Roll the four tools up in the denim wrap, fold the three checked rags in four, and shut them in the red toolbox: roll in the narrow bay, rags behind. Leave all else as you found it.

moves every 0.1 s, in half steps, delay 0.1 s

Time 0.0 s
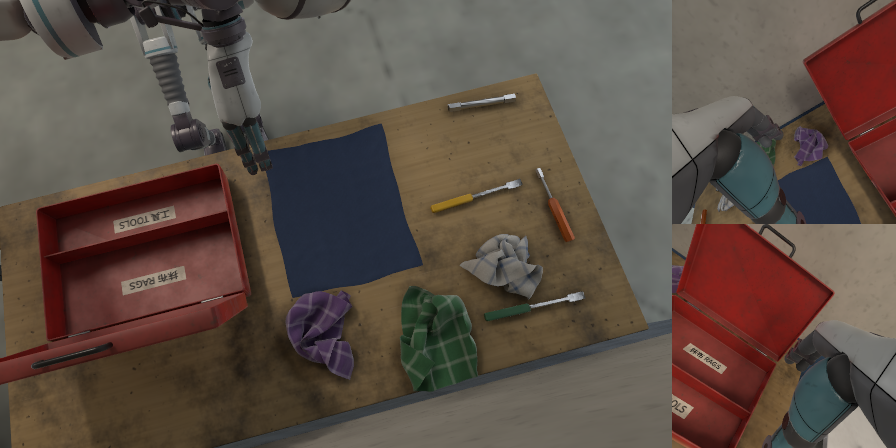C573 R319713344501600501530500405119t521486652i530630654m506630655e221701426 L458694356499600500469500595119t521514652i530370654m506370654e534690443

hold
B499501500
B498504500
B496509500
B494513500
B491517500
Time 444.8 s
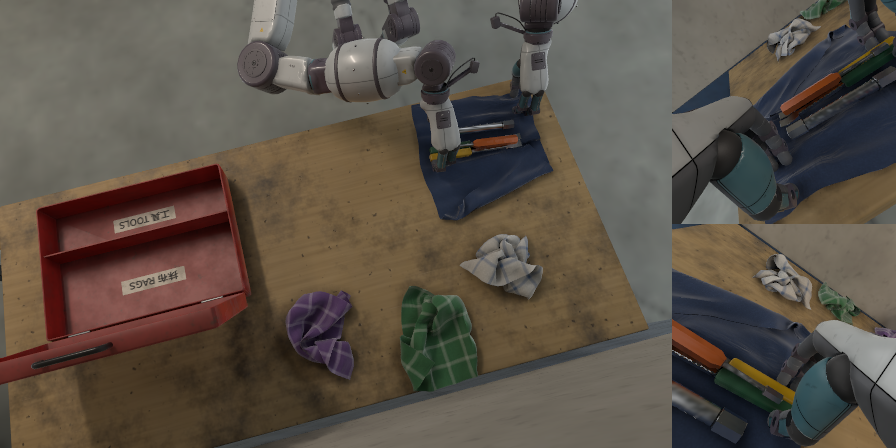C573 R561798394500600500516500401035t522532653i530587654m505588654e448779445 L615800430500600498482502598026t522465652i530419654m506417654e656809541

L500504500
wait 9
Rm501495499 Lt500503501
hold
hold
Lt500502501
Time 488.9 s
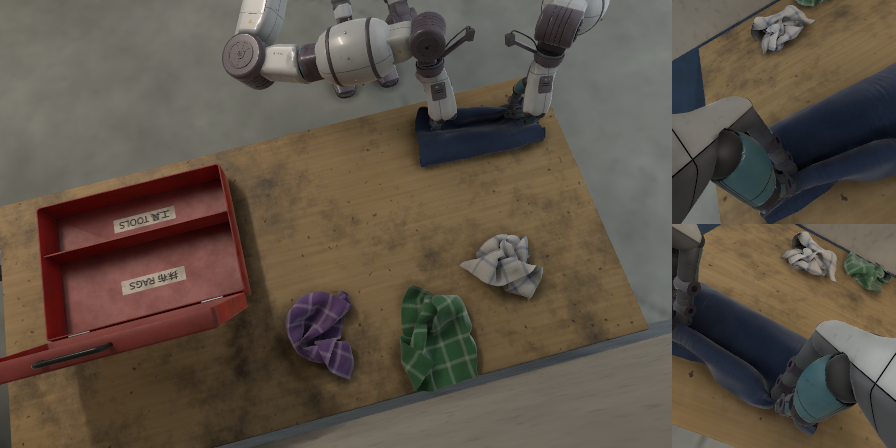C573 R562795420510597523518521404000t518551653i531563655m504562655e441770443 L609795419483597519482478596000t521455653i531438655m505442652e668780526

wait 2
R498498499t507529488i498480491m503491495 L500498500t504472489i498519491m501504497
R498496499t505510495i499499499m502503498 L500496500t502488495i498503497m501492500
R500492500t504489499i499513499m501516499 L500492500t501507500i500486501m500484501
R500492500t503480500i500518500 L500490500t502514501i502485499m501481501
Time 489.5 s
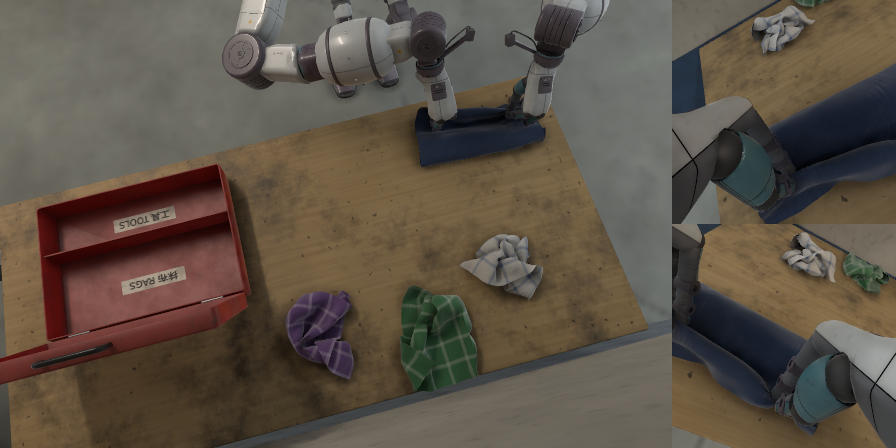C573 R562794419509597523518521404000t518551653i530565656m505564655e441770443 L609795419483597518482479596000t519454652i528436655m505439653e668780526

R500492500t503478501i500520500m500517500 L502492501t502518502i502479499m500483501
R500494500t500487501i500512499 L502496501t500511501i501487499m500488501
Rt500496500i500503499 L500498500t500504500i500494500m500494501
Rt500501500m500501500
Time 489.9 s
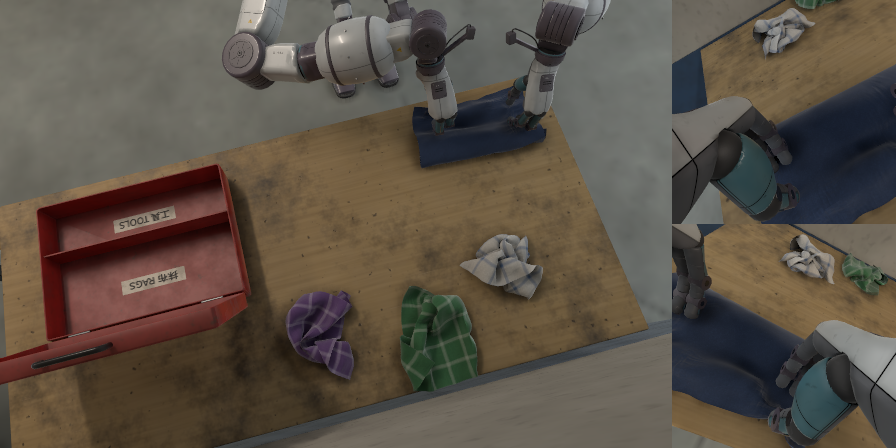C573 R562793420509597523518521404033t522531653i530585655m505583654e441769443 L609793419483597518482479596031t521469653i530416654m506418654e668779526

Lt500499500
hold
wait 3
R500496500 L500498500
R499492502 L499492502
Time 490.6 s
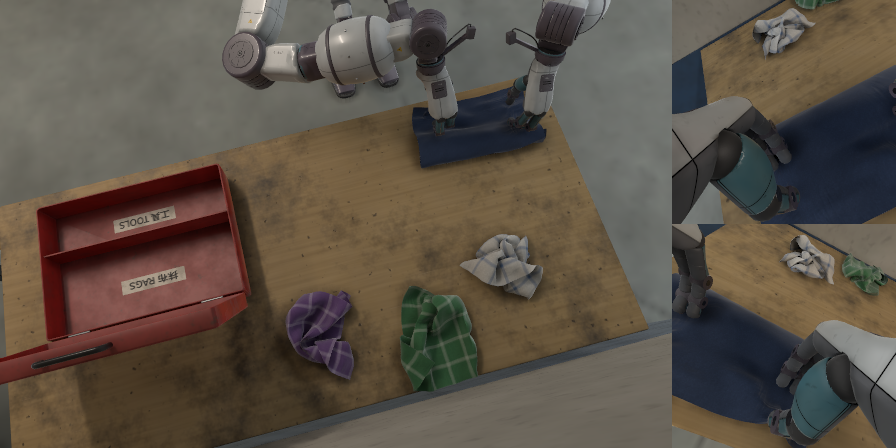C573 R562793420509597523518521404032t522532653i530584654m505584654e441769443 L609793419483597518482478596032t521468653i530416654m506416654e668779525

R499484502e499484494 L501484503
R499480502 L501478503
R498474499 L503474502498500499500
R496470495497500501500 L504470501497500498500e508482498
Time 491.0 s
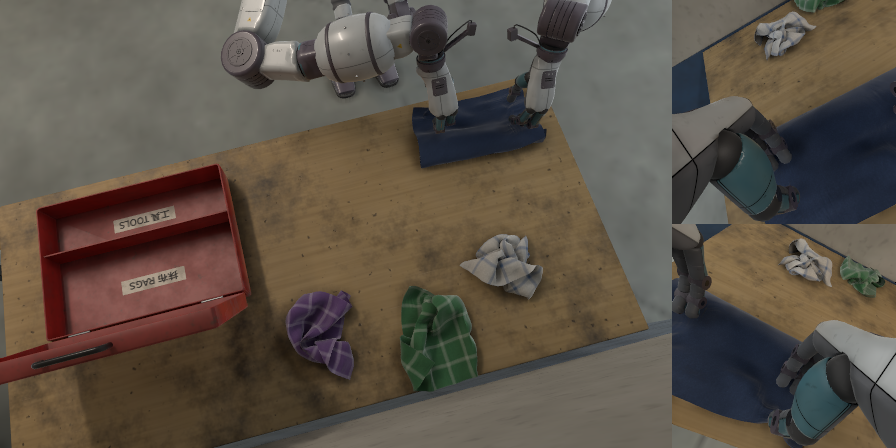C573 R562790420509597523518521404032t522532653i530584654m505584654e441767442 L609790419483597518482479596032t521468653i530416654m506416654e668778525

R490470483493500503500 L514470497495502497500
R485474473489500505500 L525472493492502494500
R482478459487500505500 L535476488490502490500
R481478450485500507500 L540478484486502488500
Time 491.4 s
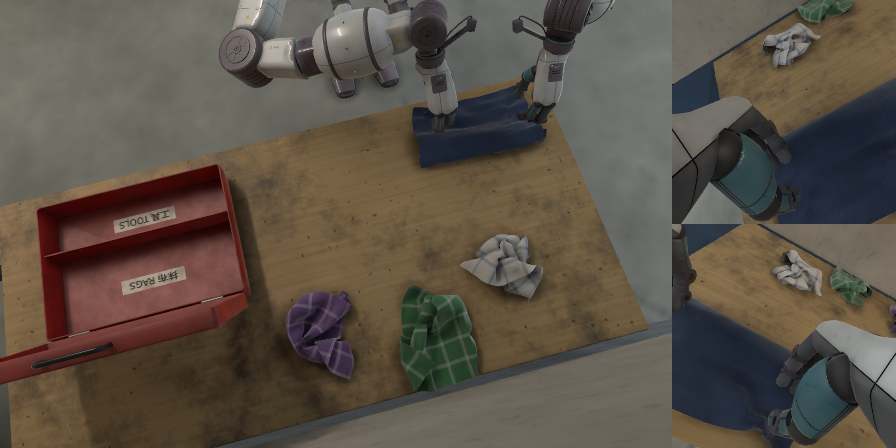C573 R560784416507598517517516403032t522532653i530584654m505584654e441763441 L613784418486598514482484597032t521468653i530416654m506416654e670775525

R479480446485500507500 L543480484486502488500
R478480448483500507500 L543480484486502488500
R478482451484500506500 L540480484486502488500
R481484458487502505500 L534484487488502489500
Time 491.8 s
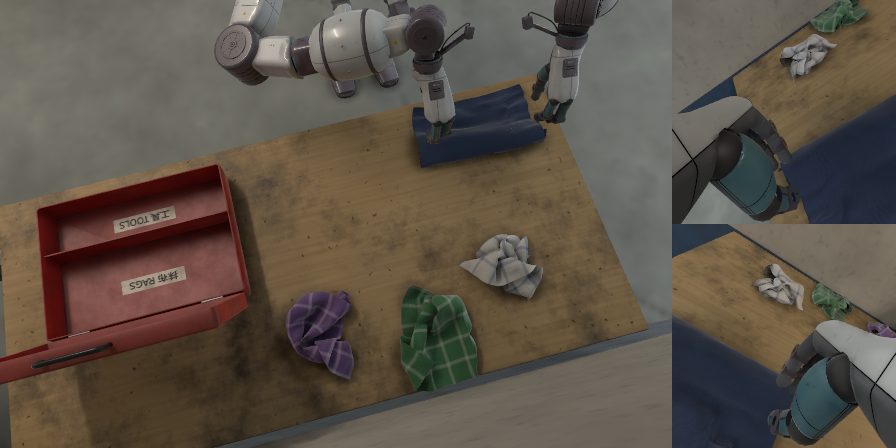C573 R555780404503600506517506402032t522532653i530584654m505584654e439759440 L622780414495600505483494598032t521468653i530416654m506416654e672772528

R486490468489502505500e491482499 L524490490493502493500
R492494480493500503500 L516494494496502495500
L509496497497500498500
L503498499
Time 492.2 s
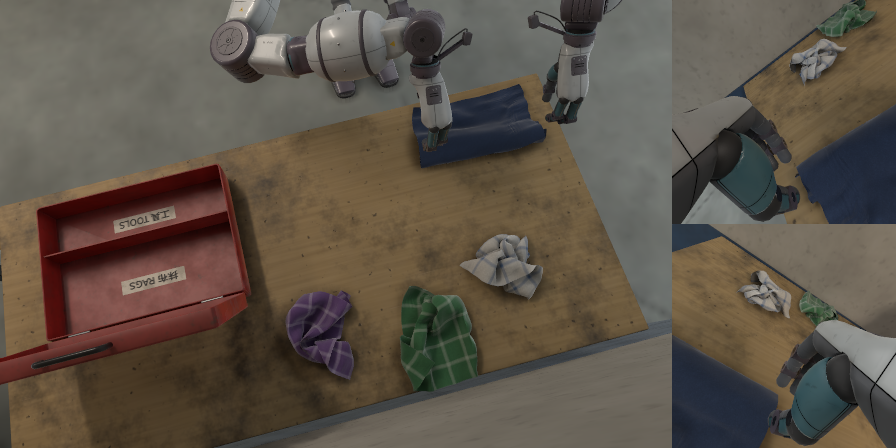C573 R553778398500600500516500401032t522532653i530584654m505584654e437756440 L627778412500600500484500599032t521468653i530416654m506416654e674771530

hold
hold
Rt500496500i500504500m500504500 L498502499t500504500i500496500m500496500
R503502499t500492500i500507500m500508500 L498504499t500508500i500492500m500492500
R508506498t500489500i500510500m500511500 L498506496t500511500i500490500m500490500
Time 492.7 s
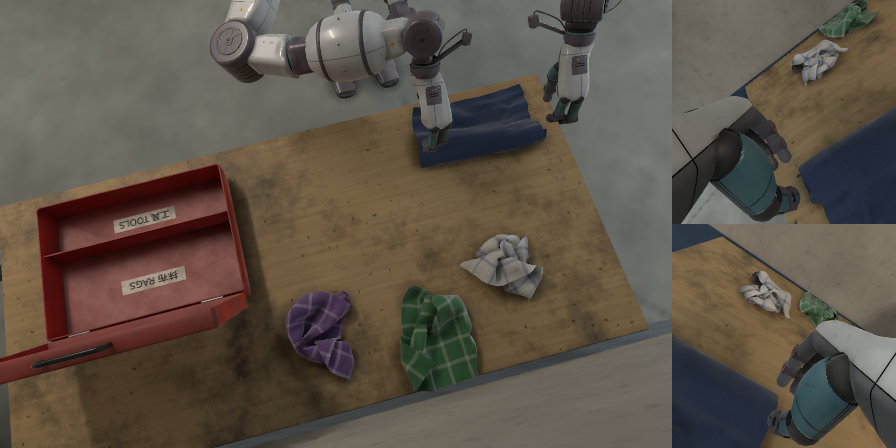C573 R553778398500600500516500401035t521530653i530586654m505586654e437756440 L627778412500600499484501599036t521470653i530414654m506414654e674771530

R511508498t500488500i500511500m500511500 L499510494t500511500i500489500m500489500
R513510499t500489500i500511500m500511500 L497512493t500511500i500489500m500489500
R513510499499498502500t500489500i500511500m500511500 L496514492500498500500t500512500i500489500m500489500
R513510499t500489500i500511500m500511500 L496512492t500512500i500489500m500489500
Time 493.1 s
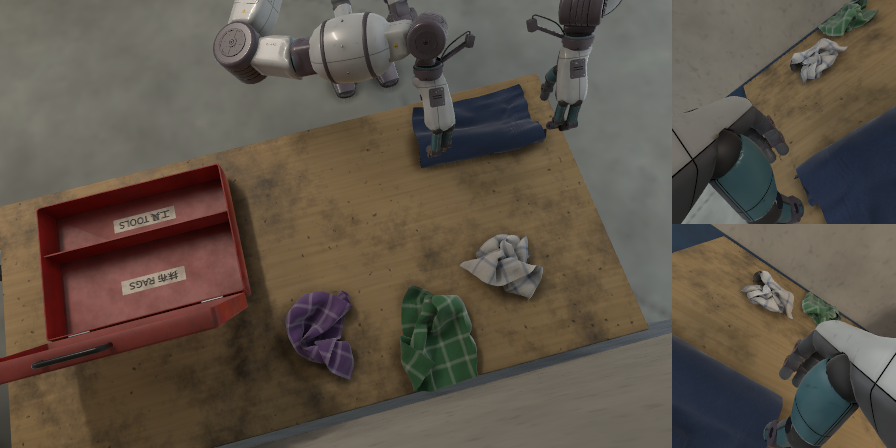C573 R555780398500600501516500401063t521516653i530600654m505600654e439757440 L627780411500600499483500599063t521483653i530400654m506400654e673772529

R514508497t500488500i500511500m500511500 L496512492t500510500i500491500m500491500
R514508497t500488500i500511500m500511500 L498512492
R516510499t500491500i500509500m500509500 L497514491
R513512499500498500500i500505500 L496512492500498500500
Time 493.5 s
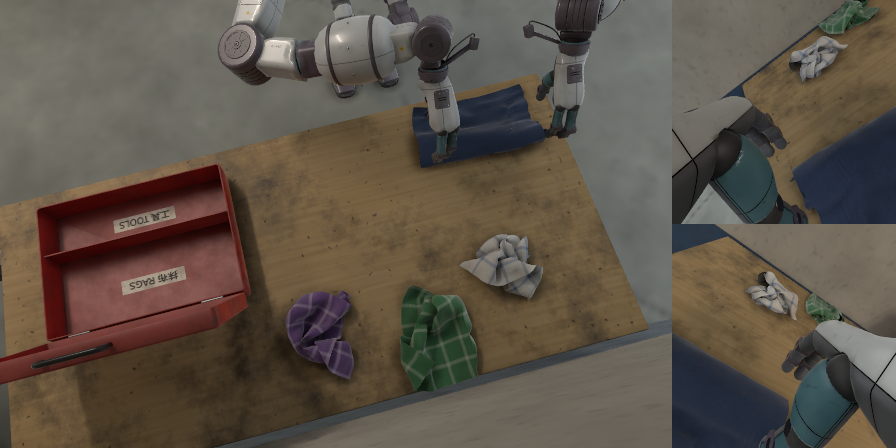C573 R558781397500600500517500401091t521502653i530614655m505614654e442758439 L626782409500600500483500598084t521495653i530390654m506390654e672773528

R513512499 L496512492
R510512500 L496512495
R512512501 L498514496
R509514501 L497516498
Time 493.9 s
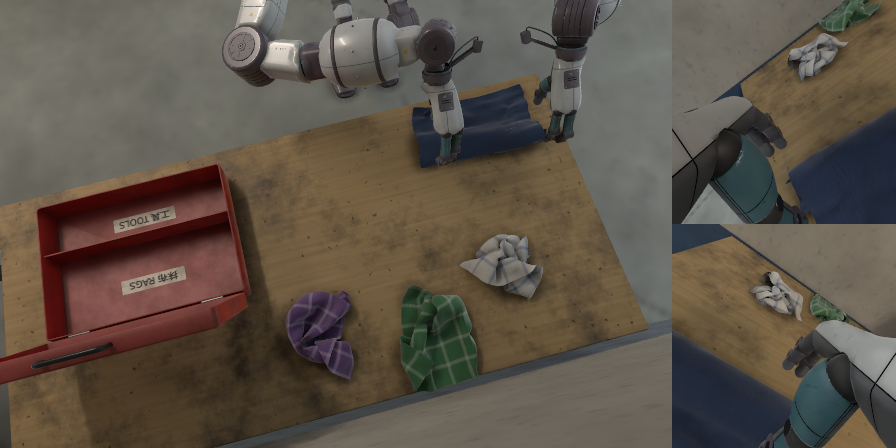C573 R560784397500600500518500402098t521499653i530617655m505617654e444759439 L625785408500600500482500598085t521495653i530390654m506390654e671774527

R509516501 L497516498
R506516502 L496516499e501502503
R506514502 L497512501e502498501
R503508502 L499508502
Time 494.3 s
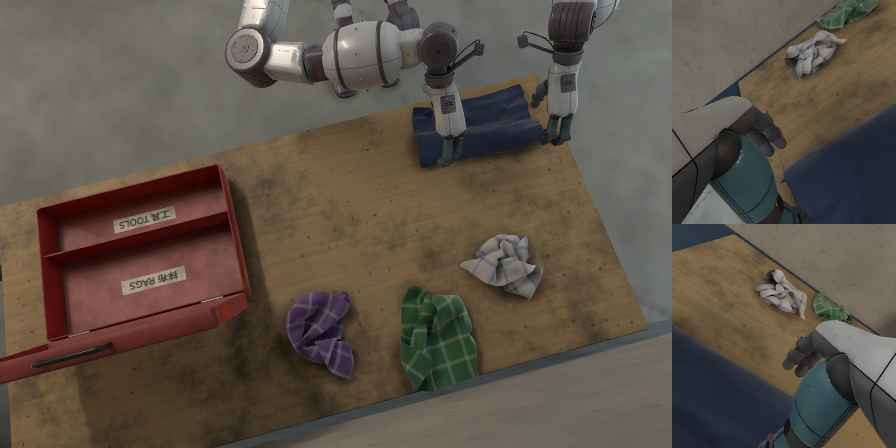C573 R562787398500600500518500402098t521499653i530617655m505617654e445761439 L624788408500600500482500598085t521495653i530390654m506389654e671775528

R502506501 L498506499
hold
hold
hold
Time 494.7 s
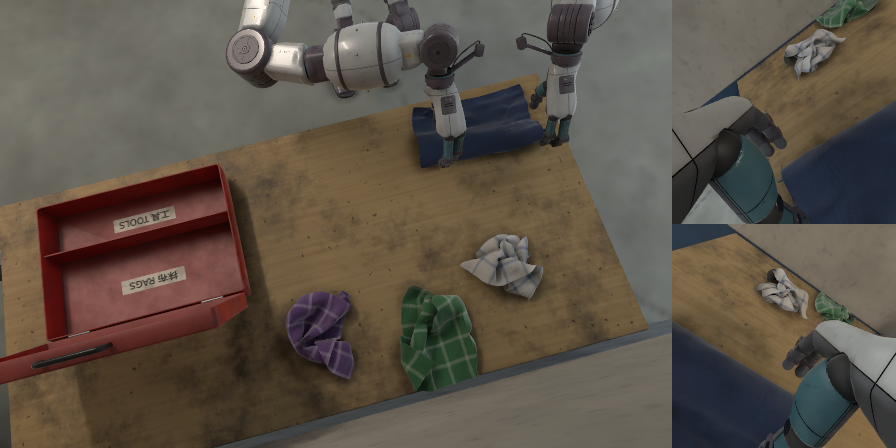C573 R562788398500600500518500402098t521499653i530617655m505617654e445761439 L624789407500600500482500598085t521495653i530390654m506389654e671776528

hold
R502500501
R502502501 L500504500
R500506500 L502508501
R500510500 L502510501
R500512500 L500510500
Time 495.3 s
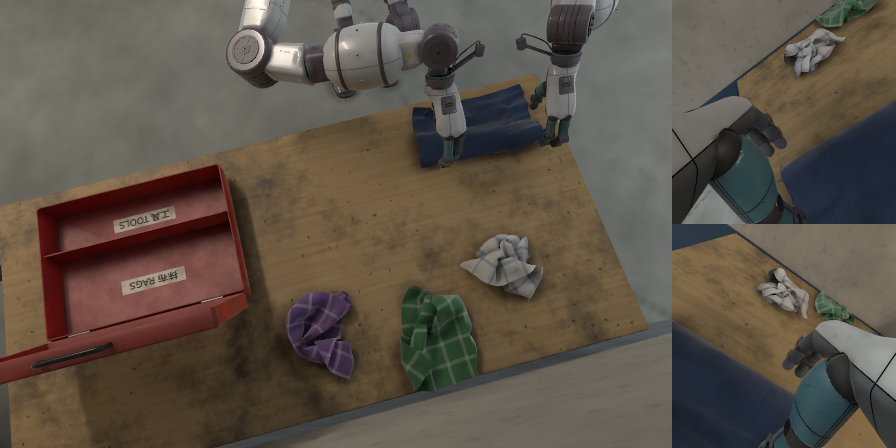C573 R562788398500600500518500402098t521499653i530617655m505617654e445762439 L624790408500600500482500598085t521495653i530390654m506389654e671776528

R500514500 L500512500
R498512499498500499500 L500512500
R500512500 L500512500
R500512500e496500502 L500512500
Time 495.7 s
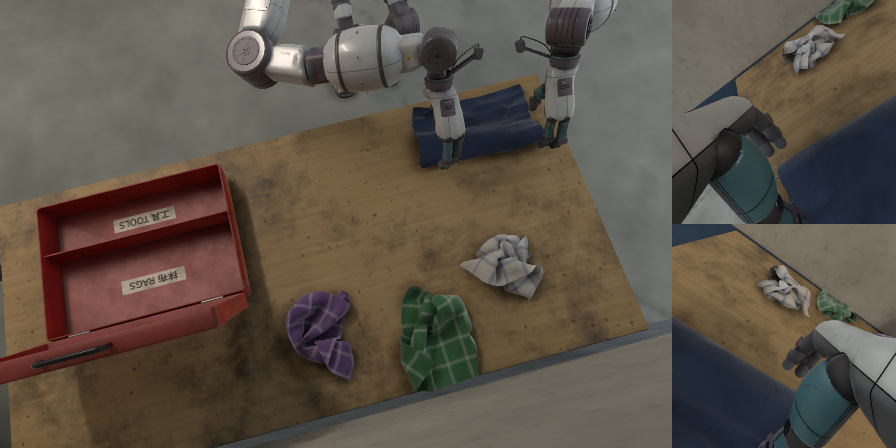C573 R562791398500600500518500402098t521499653i530617655m505617654e445763440 L624792408500600500482500598085t521495653i530390654m506389654e671777529

R502514501e497500501 L500512500
R500512500 L502512501
R500514500 L500512500503500499500
R500512500 L500512500
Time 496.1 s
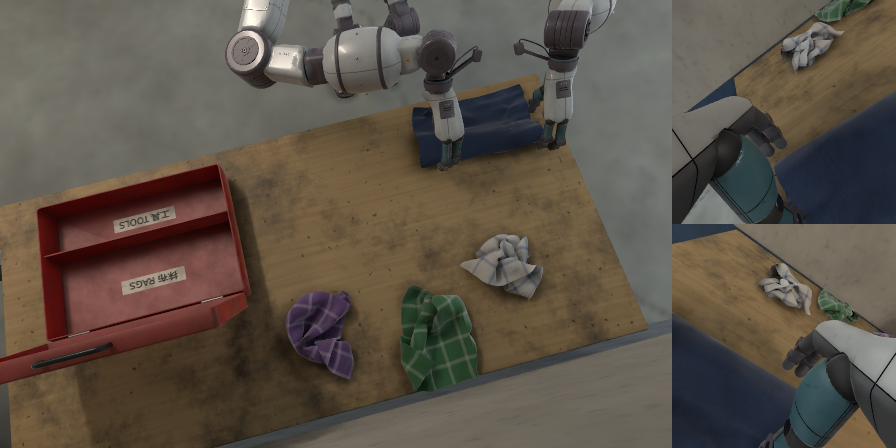C573 R562793398500600499518499402098t521499653i530617655m505617654e444764440 L624795408500600500482500598085t521495653i530390654m506389654e671778530

R500512500 L500512500
R500512500 L502514501
R500510500 L502510501
R500510500 L500508500
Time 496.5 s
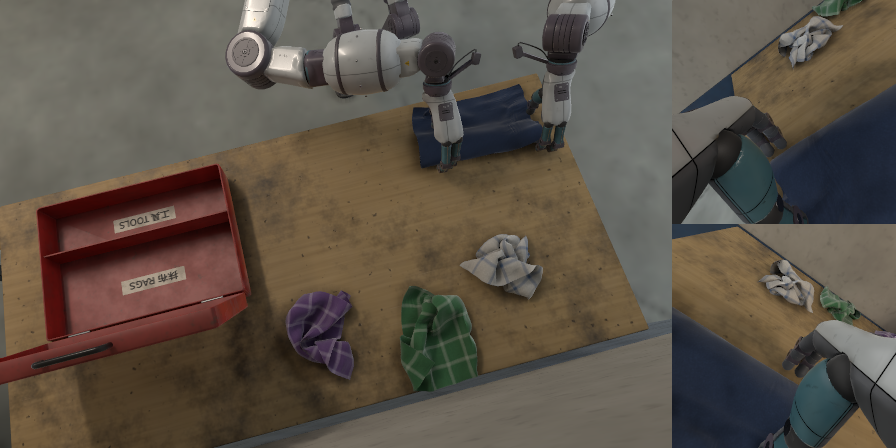C573 R562796398500600499518499402098t521499653i530617655m505617654e444765441 L625797408500600501482499598085t521495653i530390654m506389654e671779530

R500506500
L498502499
hold
hold
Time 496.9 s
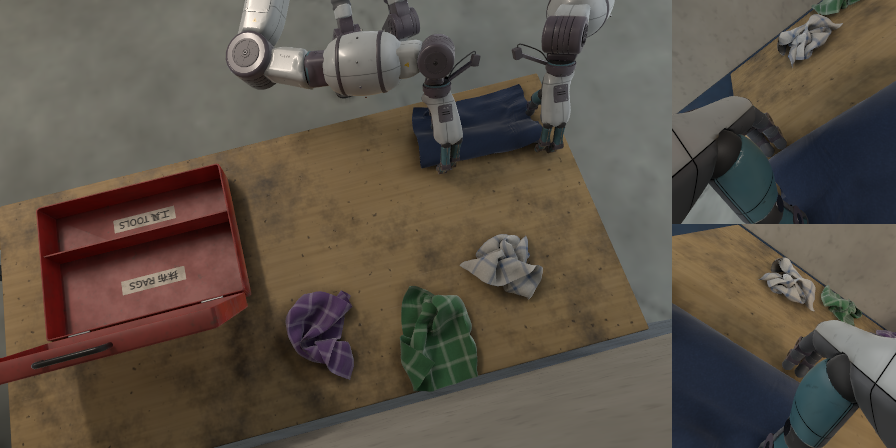C573 R562797398500600499518499402098t521499653i530617655m505617654e444766441 L624798408500600501482499598085t521495653i530390654m506389654e671779530

hold
L500500500500498500500
R500502500 L497502501500494500500
R500504500 L494504498497490501500
R498506499503498499500 L492504497497488501500
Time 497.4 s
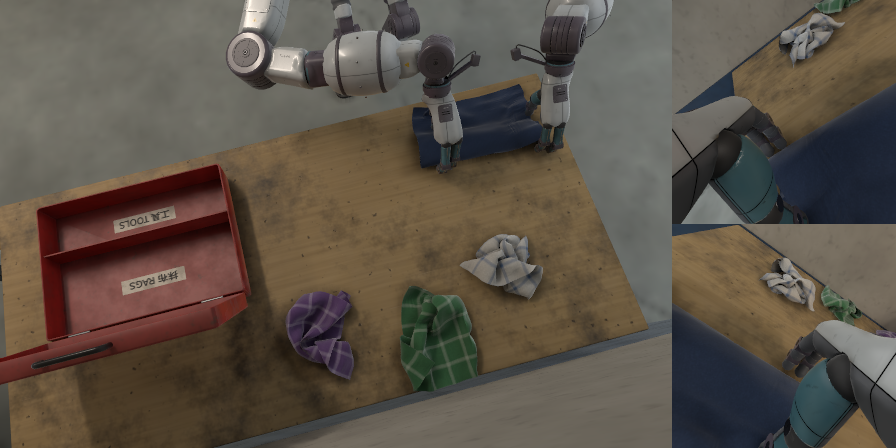C573 R562797398500600499518499402098t521499653i530617655m505617654e444766441 L624799408500600501479499598085t521495653i530390654m506389654e670780530

L494504498500488500500
R498504499 L497504498500492500500
L498502499500496500500
hold
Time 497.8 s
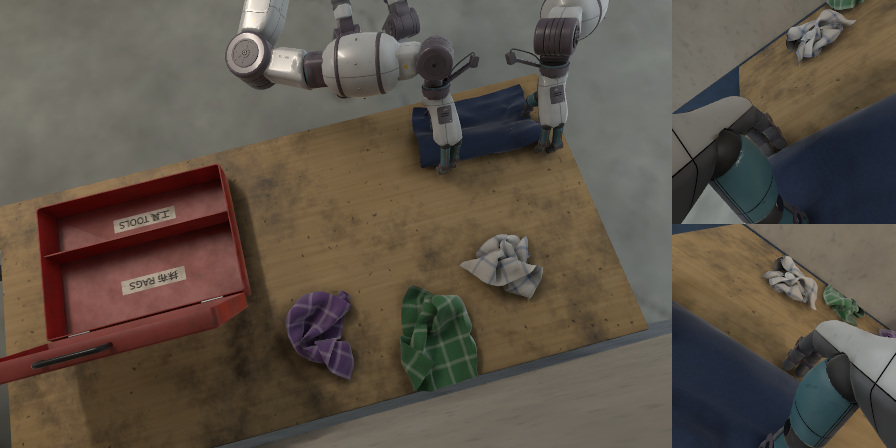C573 R562798398500600501519501402098t521499653i530617655m505617654e444766441 L623800407500600500472500596085t521495653i530390654m506389654e669781529

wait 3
Lt500496500i500505500m500504500
Lt500494500i500507500m500505500
Lm500505500
Lt500495500i500506500m500505500
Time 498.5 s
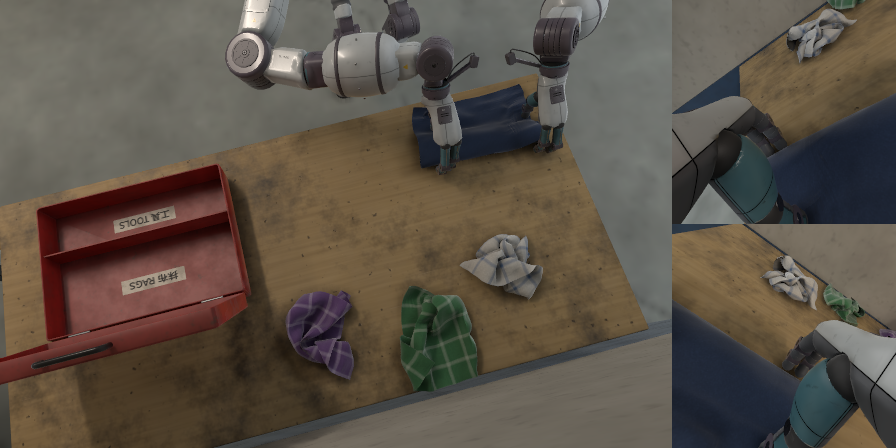C573 R562798398500600501519501402098t521499653i530617655m505617654e444766441 L623799407500600500472500596079t521492653i530394654m506392654e669781529

Lt500496500i500506500m500505500
Lt500496500i500506500m500505500
Lt500496500i500505500m500505500
Lt500496500i500505500m500505500
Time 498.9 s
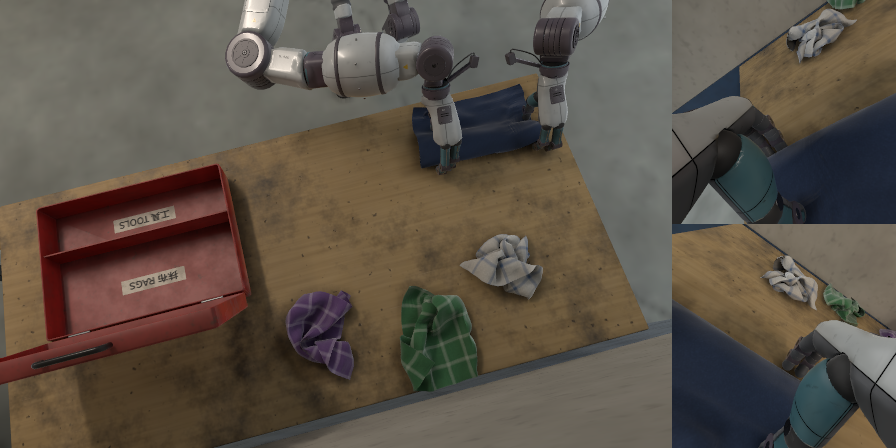C573 R562798398500600501519501402098t521499653i530617655m505617654e444766441 L623799407500600500472500596067t521487653i530401654m506398655e669781529

Lt500496500i500504500m500505500
Lt500496500i500504500m500505500
Lt500496500i500504500m500505500
Lt500496500i500504500m500505500
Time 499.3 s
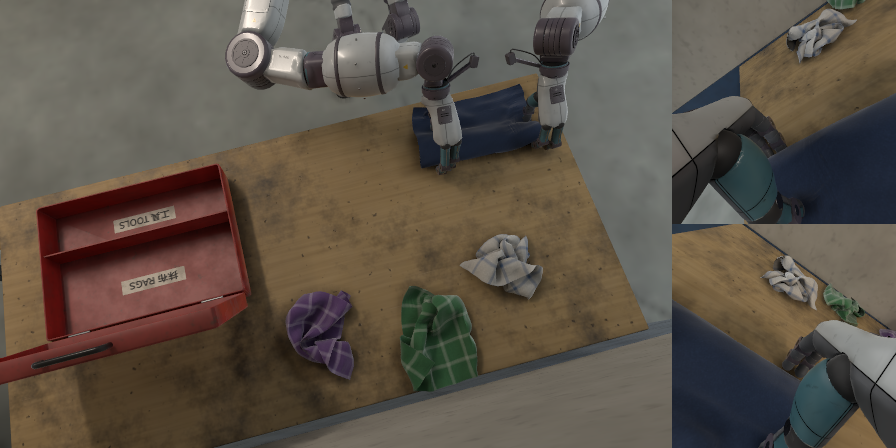C573 R562798398500600501519501402098t521499653i530617655m505617654e444766441 L623799407500600500472500596057t521482653i530406654m506404655e669781529

Lt500496500i500504500m500505500
Lt500496500i500504500m500505500
Lt500495500i500504500m500505500
Lt500495500i500504500m500505500
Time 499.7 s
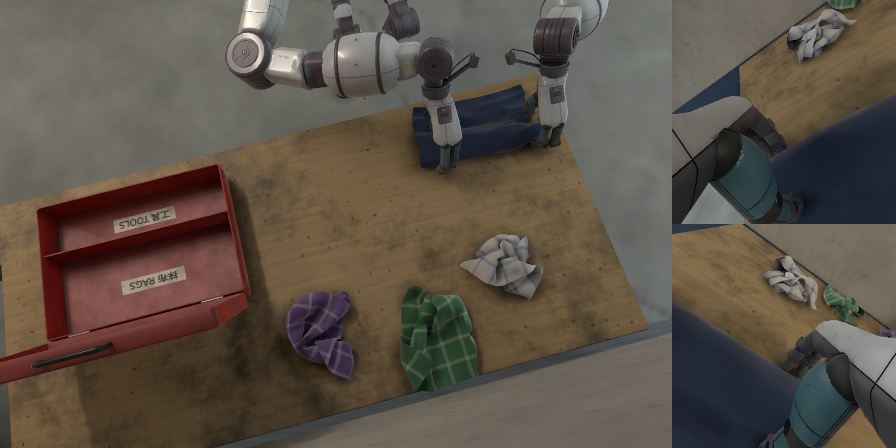C573 R562798398500600501519501402098t521499653i530617655m505617654e444766441 L623799407500600500472500596046t521478653i530412654m506411655e669781529

Lt500495500i500504500m500505500
Lt500495500i500504500m500505500
Lt500495500i500504500m500505500
Lt500495500i500504500m500505500
